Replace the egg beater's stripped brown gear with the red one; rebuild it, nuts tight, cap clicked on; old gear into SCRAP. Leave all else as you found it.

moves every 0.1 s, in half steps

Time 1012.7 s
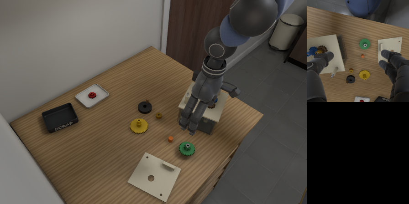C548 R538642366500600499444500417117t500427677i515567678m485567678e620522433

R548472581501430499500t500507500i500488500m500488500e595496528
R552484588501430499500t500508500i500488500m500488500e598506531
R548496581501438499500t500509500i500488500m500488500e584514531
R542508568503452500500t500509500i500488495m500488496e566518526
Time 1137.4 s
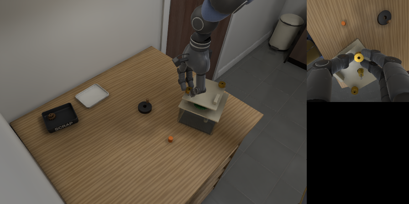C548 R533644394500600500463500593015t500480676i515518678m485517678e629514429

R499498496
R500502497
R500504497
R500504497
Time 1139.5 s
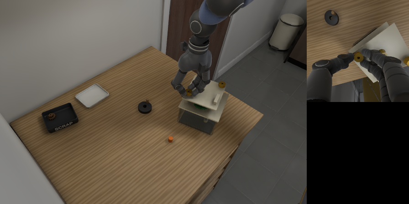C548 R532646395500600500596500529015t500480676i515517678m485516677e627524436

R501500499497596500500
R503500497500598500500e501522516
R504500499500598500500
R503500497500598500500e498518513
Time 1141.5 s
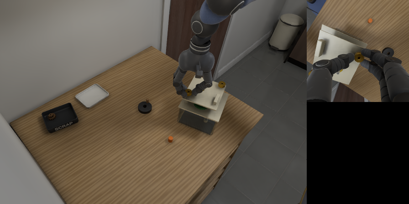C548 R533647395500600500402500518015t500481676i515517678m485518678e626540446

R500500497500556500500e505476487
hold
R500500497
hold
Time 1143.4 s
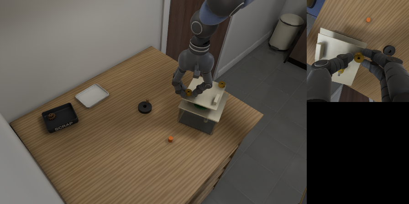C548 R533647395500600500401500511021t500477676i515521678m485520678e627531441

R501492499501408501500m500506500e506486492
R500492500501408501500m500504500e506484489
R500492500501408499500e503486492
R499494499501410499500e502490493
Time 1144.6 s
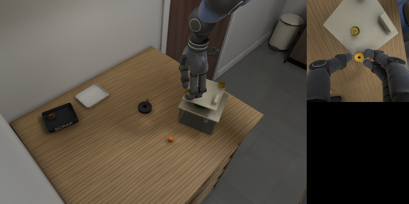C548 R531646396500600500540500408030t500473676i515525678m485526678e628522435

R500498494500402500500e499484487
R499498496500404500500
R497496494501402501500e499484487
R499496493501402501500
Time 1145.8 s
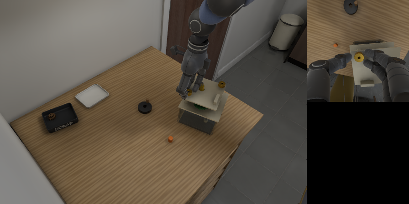C548 R531646394500600500549500587030t500473676i515525678m485526678e627510424

R503502494500402500500e499484484
R504502496501402501500
R504500496501404501500
R504500499501426499500e498488486
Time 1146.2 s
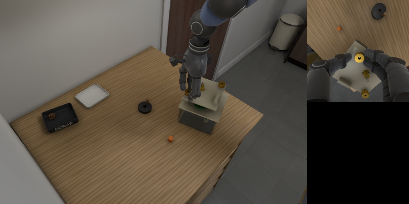C548 R532647394500600500478500597030t500473676i515525678m485526678e627506420

R501500499500464500500
R499498496
hold
hold
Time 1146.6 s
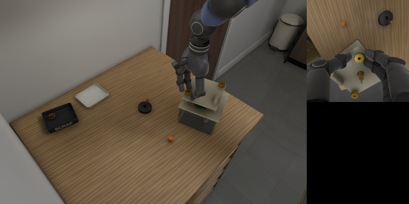C548 R532647394500600500462500593030t500473676i515525678m485526678e627505419

R502498496501502499500t500505500i500495500m500496500e498510510
R503498497501504499500e499518520
R503498497500508500500t500505500i500495500m500496500e502522526
R500496497500510500500t500505500i500495500m500496500e503524527
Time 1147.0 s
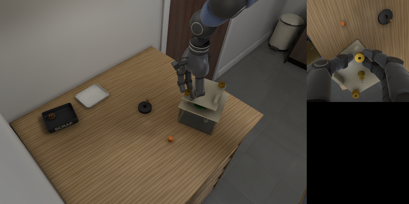C548 R532647394500600500466500594022t500478676i515522678m485522678e627507422

R500498497500514500500t500505500i500499500m500496500e500534533
R499498496500526500500t500505500i500501500m500496500e500540538
R499498496500554500500t500499500m500496500
R497498497500582500500t500502499i500496499m500499500
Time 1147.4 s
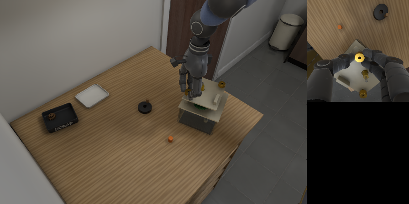C548 R532647394500600500489500599017t500481677i515522678m485519678e628514428

R497496497500594500500t500506498i500492498m500498499
R497498497500596500500t500510496i500491497m500496498
R499498499500598500500m500495498e498520516
R500498500500598500500t500510496
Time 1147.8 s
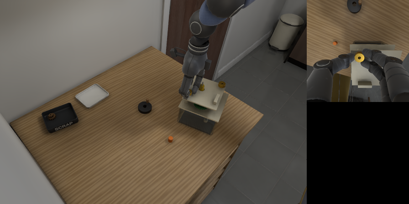C548 R532647394500600500557500582015t500482676i515520678m485518678e627519432

R500496500500598500500t500509497
R500496500500598500500e498520516
R500498500500596500500
R500496500500598500500e501520516
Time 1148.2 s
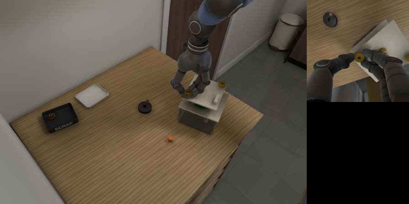C548 R531647395500600500598500522015t500481677i515519678m485518677e627523436

R503496500500596500500
R503496500500596500500e502520514
R503498500500594500500
R504498499500590500500e501516513
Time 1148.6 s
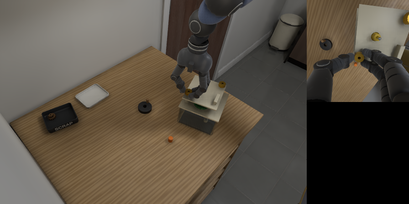C548 R531647395500600500588500452015t500481677i515519678m485518677e627527438

R504496499499590499500e501500501
R504496496499594499500
R504496496500598500500e503512509
R506498497500594500500
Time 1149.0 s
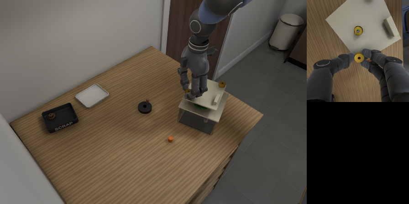C548 R532647396500600500534500406015t500481677i515519677m485518677e628528439

R506498497500592500500e501518513
R504498496500592500500
R503498494500592500500e501518513
R503498494497594500500
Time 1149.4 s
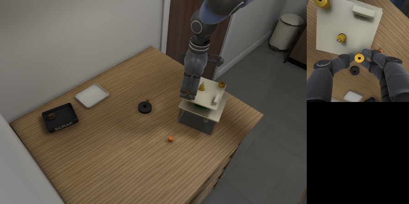C548 R532647396500600500466500406015t500481677i515519677m485519678e628531441

R504496493497594500500e502516511
R504496493500594500500e500512508
R502496493500594500500e497514508
R502496493500592500500
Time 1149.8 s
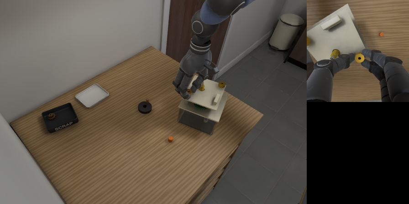C548 R533647395500600500412500452015t500482677i515519677m485519678e628534443

R502496493500592500500t500509496i500494499m500494498e498518510
R500496494500594500500
R500496494497592500500e500516508
R500496494499572501500
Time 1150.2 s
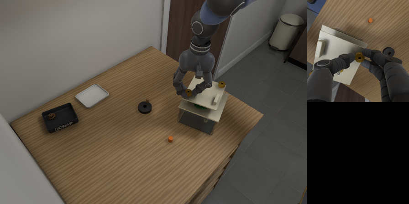C548 R533647395500600500402500520015t500482676i515519678m485519678e627537445

R500496497500534500500
R500496497
Rt500507497i500495498
Rt500506498i500496499m500496499
hold
Rt500505498i500497499m500497499
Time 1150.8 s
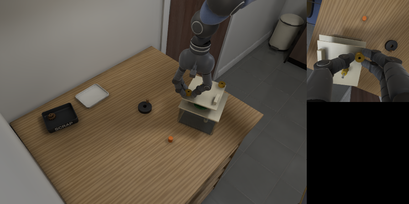C548 R533647394500600500406500534015t500482676i515519678m485519678e627538445

R500496497500496500500t500502499i500499499m500499499e503494497
R500496497500492500500t500499500i500501500m500501500e505480490
R500496497500484500500t500498500i500502500m500502500e505472485
R500496497500474500500t500497500i500503500m500503500
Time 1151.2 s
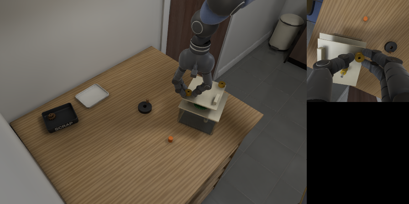C548 R533647395500600500404500528018t500480677i515521678m485521678e627533443

R501494499501448501500t500496500i500504500m500504500e503490492
R501496499501422501500t500494500i500504500m500506500
R501494499501410499500e504486493
R500494500501406499500m500502500
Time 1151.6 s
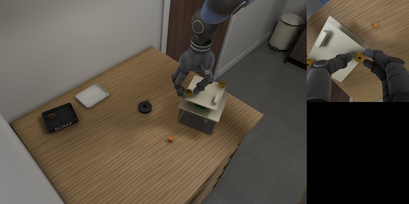C548 R533646395500600500403500477029t500475677i515525678m485526678e628530441

R499494499500406500500e505484490
R499496499500406500500t500499500m500499500
R499494499501408501500
R499496499501408501500e502490493
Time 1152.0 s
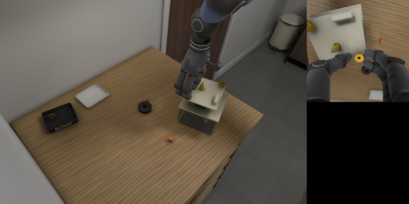C548 R533646395500600500442500419030t500473677i515525678m485526678e629527439

R499498499501410499500e500500500
R499498499501412499500
R497498497500412500500
R497496497501410501500e500488492
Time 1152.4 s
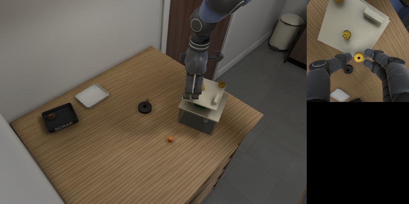C548 R532646396500600500498500400030t500473677i515525678m485526678e629526438

R499498496501408501500
R497496494501406501500e498484489
R497498497501404499500
R499498496501402499500e498486489
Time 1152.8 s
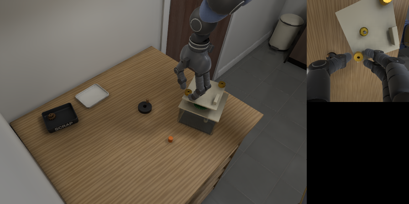C548 R532646395500600500570500429030t500473677i515525678m485526678e628522435

R499498496500402500500
R500496494501404501500e502484487
R500496494501404501500
R499496493500404500500e499484487
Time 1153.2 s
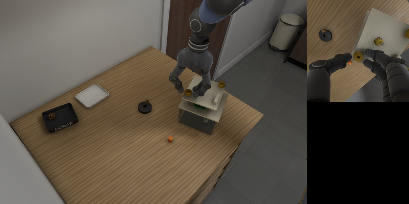C548 R531646395500600500600500494030t500473677i515525678m485526678e628518432

R500498494500402500500
R500498494501402501500e500484486
R503498494501402501500
R503496494501404499500e499484484
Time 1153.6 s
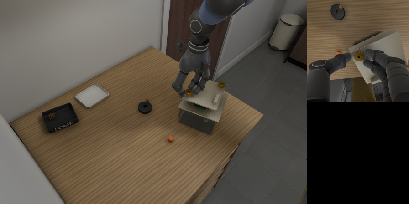C548 R531646394500600500577500564030t500473677i515525678m485526678e628514428

R502498496501404499500
R502500496500402500500e499484484
R504502496500402500500
R504502496500404500500
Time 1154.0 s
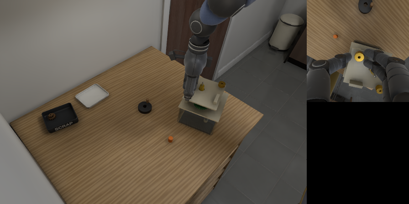C548 R532646394500600500514500599030t500473677i515525678m485526678e627509424

R502502496500404500500e499484484
R503500497500424500500
R502498496501464501500
R501498499501492501500
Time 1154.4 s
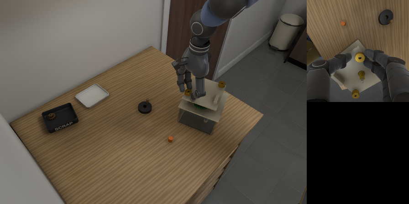C548 R532647394500600500463500593030t500473677i515525678m485526678e627507421

R501498499500500500500
R500496497
hold
Rt500505500i500494500m500495500
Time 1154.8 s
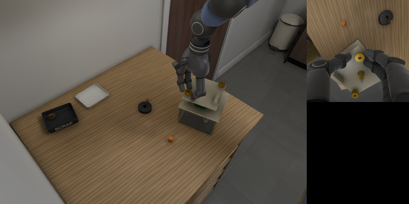C548 R532647394500600500462500593030t500473677i515525678m485526678e627507421

R499498499500504500500e498516516
R499498499500506500500t500505500i500494500m500495500e498524524
R499498499500508500500t500505500i500494500m500495500e499526525
R500498497500512500500t500505500i500494500m500495500e499522520
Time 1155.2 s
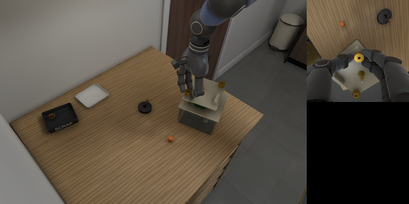C548 R532647394500600500466500594019t500479677i515520679m485521678e627510424

R500498494500518500500t500505500i500499499m500495500
R500498494500538500500t500502499i500498499m500499500
R499498496500568500500t500504498i500495498m500497499
R497498497500590500500t500507497i500491497m500494497e495520518
